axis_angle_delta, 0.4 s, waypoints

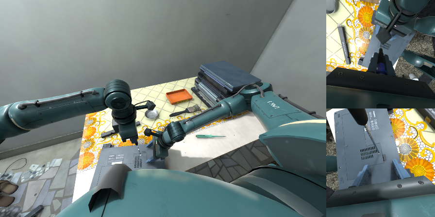R 342 -41 39, 15 56 -82, 97 -25 1, 66. L 354 3 191, 1 0 -100, -100 6 -1, 17. Base. Head -20 45. Camera 105 -28 573, 67 -24 -71, -34 -94 0

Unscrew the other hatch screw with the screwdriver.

right position: 0.0 0.0 -0.2; rotation: -0.91 -0.20 -0.37 0.4; gripper: 6.6
left position: -0.2 -0.1 -0.4; rotation: 0.00 0.00 1.00 57.1; gripper: 0.0
base: 0.0 0.0 0.0
